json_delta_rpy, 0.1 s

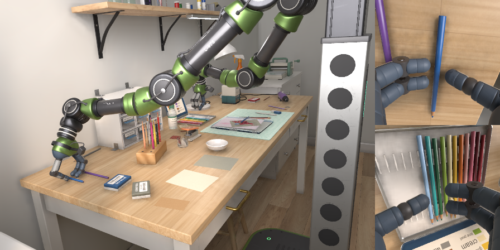R 620 -347 797, -1 35 -93, 0 93 35, 17, tips 0 -18 130, 12 17 131, -12 16 131. L 665 477 744, 0 0 -100, 0 100 0, 17, tips 0 17 130, 12 -16 131, -12 -17 131. Base. Camera -189 1055 1188, 51 -81 -28, -85 -52 -6

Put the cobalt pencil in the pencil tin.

{"left": {"grip": 0.14}}
